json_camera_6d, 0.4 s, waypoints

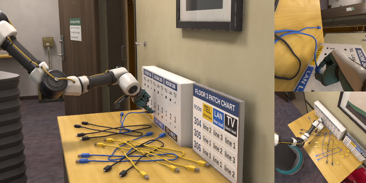R 57 88 1762, 69 64 34, -31 -17 94, 3, tips 17 33 124, 16 58 125, 7 45 62, -10 43 56, -22 42 51. Base. Camera 496, -2 -98 -19
{"arm": {"position": [0.057, 0.088, 1.762], "rotation": [-0.654, 0.752, -0.080, -0.310, -0.170, 0.936], "gripper": 0.003, "thumb": [0.017, 0.033, 0.124], "index": [0.016, 0.058, 0.125], "middle": [0.007, 0.045, 0.062], "ring": [-0.010, 0.043, 0.056], "little": [-0.022, 0.042, 0.051]}, "base": [0.000, 0.000, 0.000]}

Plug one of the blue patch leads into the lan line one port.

{"arm": {"position": [0.063, 0.087, 1.762], "rotation": [-0.648, 0.756, -0.096, -0.332, -0.167, 0.928], "gripper": 0.000, "thumb": [0.017, 0.052, 0.117], "index": [0.020, 0.038, 0.117], "middle": [0.007, 0.045, 0.062], "ring": [-0.010, 0.043, 0.056], "little": [-0.021, 0.041, 0.052]}, "base": [0.000, 0.000, 0.001]}
